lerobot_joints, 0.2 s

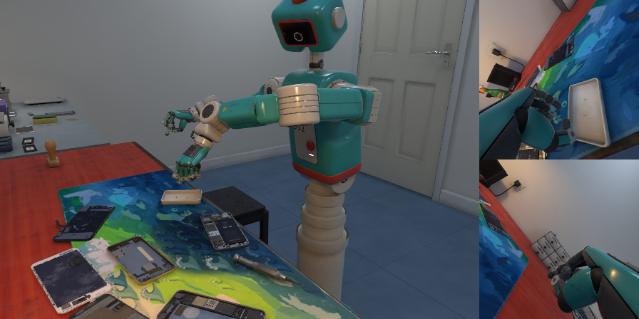R joints 13 63 -3 132 14 -47 52, 409 -221 862, 67 3 -74, 74 4 68, 0, tips 14 29 53, 12 29 81, 4 29 49, -6 27 43, -15 25 40. L joints 108 14 -106 87 60 -74 93, 448 7 798, 1 -1 -100, -98 -21 -1, 8, tips 11 -18 72, 12 -44 73, 4 -29 49, -7 -27 44, -14 -25 40. Torso joints 208. Camera 745 728 1108, -49 -81 -31, -85 52 -1
{"right_j1.pos": 12.5, "right_j2.pos": 62.5, "right_j3.pos": -2.8, "right_j4.pos": 132.5, "right_j5.pos": 13.9, "right_j6.pos": -47.1, "right_j7.pos": 52.0, "right_grip.pos": 0, "right_thumb_x.pos": 13.8, "right_thumb_y.pos": 28.8, "right_thumb_z.pos": 53.0, "right_index_x.pos": 11.9, "right_index_y.pos": 29.1, "right_index_z.pos": 81.3, "right_middle_x.pos": 3.8, "right_middle_y.pos": 29.2, "right_middle_z.pos": 49.4, "right_ring_x.pos": -6.4, "right_ring_y.pos": 26.7, "right_ring_z.pos": 43.4, "right_little_x.pos": -14.6, "right_little_y.pos": 25.5, "right_little_z.pos": 39.5, "left_j1.pos": 107.8, "left_j2.pos": 14.4, "left_j3.pos": -106.1, "left_j4.pos": 87.3, "left_j5.pos": 59.7, "left_j6.pos": -74.2, "left_j7.pos": 93.4, "left_grip.pos": 13, "left_thumb_x.pos": 11.4, "left_thumb_y.pos": -17.9, "left_thumb_z.pos": 72.1, "left_index_x.pos": 11.6, "left_index_y.pos": -43.7, "left_index_z.pos": 73.3, "left_middle_x.pos": 4.4, "left_middle_y.pos": -28.5, "left_middle_z.pos": 48.7, "left_ring_x.pos": -6.6, "left_ring_y.pos": -26.5, "left_ring_z.pos": 43.6, "left_little_x.pos": -14.4, "left_little_y.pos": -25.3, "left_little_z.pos": 39.7, "t1.pos": 207.7}

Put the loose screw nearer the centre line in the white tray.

{"right_j1.pos": 12.5, "right_j2.pos": 62.5, "right_j3.pos": -2.8, "right_j4.pos": 132.5, "right_j5.pos": 13.9, "right_j6.pos": -47.1, "right_j7.pos": 52.0, "right_grip.pos": 0, "right_thumb_x.pos": 13.9, "right_thumb_y.pos": 29.3, "right_thumb_z.pos": 52.5, "right_index_x.pos": 11.6, "right_index_y.pos": 29.6, "right_index_z.pos": 81.2, "right_middle_x.pos": 3.8, "right_middle_y.pos": 29.2, "right_middle_z.pos": 49.3, "right_ring_x.pos": -6.4, "right_ring_y.pos": 26.7, "right_ring_z.pos": 43.4, "right_little_x.pos": -14.4, "right_little_y.pos": 25.6, "right_little_z.pos": 39.8, "left_j1.pos": 108.8, "left_j2.pos": 19.6, "left_j3.pos": -107.5, "left_j4.pos": 95.3, "left_j5.pos": 57.1, "left_j6.pos": -76.8, "left_j7.pos": 105.9, "left_grip.pos": 35, "left_thumb_x.pos": 9.4, "left_thumb_y.pos": -4.9, "left_thumb_z.pos": 73.1, "left_index_x.pos": 9.6, "left_index_y.pos": -56.7, "left_index_z.pos": 73.3, "left_middle_x.pos": 4.4, "left_middle_y.pos": -28.7, "left_middle_z.pos": 48.1, "left_ring_x.pos": -6.6, "left_ring_y.pos": -26.4, "left_ring_z.pos": 43.6, "left_little_x.pos": -14.3, "left_little_y.pos": -25.4, "left_little_z.pos": 39.8, "t1.pos": 207.8}
